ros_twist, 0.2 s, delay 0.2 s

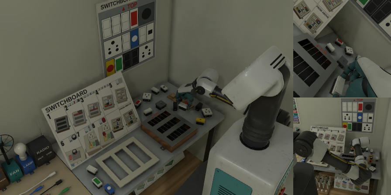R 471 -454 105, 0 0 -100, 100 8 0, 25, tips 15 19 124, 15 74 126, 6 43 64, -10 41 57, -22 41 52. Base. Camera -114 526 1051, 50 -60 -63, -76 -65 0

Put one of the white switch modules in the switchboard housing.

twist: {linear: {x: 0.102, y: 0.223, z: 0.000}, angular: {x: 0.01, y: -0.01, z: -0.29}}
gripper: {position: 0.010}
thumb: {thumb_x: 0.002, thumb_y: 0.017, thumb_z: -0.008}
index: {index_x: 0.003, index_y: -0.013, index_z: -0.008}
middle: {middle_x: 0.000, middle_y: 0.000, middle_z: 0.000}
ring: {ring_x: -0.002, ring_y: 0.007, ring_z: -0.005}
little: {little_x: 0.000, little_y: 0.000, little_z: 0.000}
cmd_vel: {linear: {x: 0.000, y: 0.000}, angular: {z: 0.00}}
